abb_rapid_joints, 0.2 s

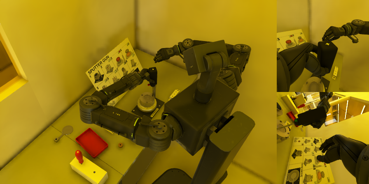R joints 55 76 -66 105 146 -31 -102, 527 -245 274, 56 35 -75, 9 88 47, 16, tips 13 25 105, 19 54 105, 6 54 105, -8 34 55, -17 32 50. L joints 89 28 -104 109 61 -16 86, 442 -124 274, -36 -68 -64, -86 51 -6, 37, tips 6 -14 104, 20 -64 106, 7 -64 106, -9 -36 47, -18 -35 43. Torso joints 847. Base. Camera -236 588 1249, 50 -44 -75, -66 -75 0
T_ROB_R: MoveAbsJ [55.3,76.4,-65.6,105.3,145.8,-31.5,-102.2], vmax, fine, tool0;
T_ROB_R: g_MoveTo 16.1;
T_ROB_R: Set_thumb [13.1,25.1,105.0];
T_ROB_R: Set_index [19.5,54.2,105.0];
T_ROB_R: Set_middle [5.5,53.5,105.4];
T_ROB_R: Set_ring [-8.0,33.9,55.5];
T_ROB_R: Set_little [-17.4,32.3,49.6];
T_ROB_L: MoveAbsJ [88.8,28.0,-104.0,109.1,60.5,-16.5,86.3], vmax, fine, tool0;
T_ROB_L: g_MoveTo 37.1;
T_ROB_L: Set_thumb [6.0,-14.4,103.9];
T_ROB_L: Set_index [19.9,-64.2,105.8];
T_ROB_L: Set_middle [6.9,-64.0,105.9];
T_ROB_L: Set_ring [-8.6,-36.0,46.7];
T_ROB_L: Set_little [-18.1,-34.7,42.8];
Set_torso [846.8];
Set_base [0.0,0.0,0.0];

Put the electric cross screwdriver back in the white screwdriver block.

T_ROB_R: MoveAbsJ [55.3,76.6,-65.6,105.4,146.0,-31.5,-102.4], vmax, fine, tool0;
T_ROB_R: g_MoveTo 16.0;
T_ROB_R: Set_thumb [13.2,24.4,104.3];
T_ROB_R: Set_middle [5.5,54.3,105.6];
T_ROB_R: Set_ring [-8.1,33.7,55.1];
T_ROB_R: Set_little [-18.1,32.2,49.2];
T_ROB_L: MoveAbsJ [83.7,29.4,-97.6,112.0,51.0,-23.2,93.3], vmax, fine, tool0;
T_ROB_L: g_MoveTo 21.6;
T_ROB_L: Set_thumb [7.1,-38.0,98.2];
T_ROB_L: Set_index [19.6,-51.1,102.7];
T_ROB_L: Set_middle [6.8,-57.3,104.0];
T_ROB_L: Set_ring [-8.8,-35.4,47.0];
T_ROB_L: Set_little [-17.8,-34.7,42.9];
Set_base [0.1,-0.1,0.0];
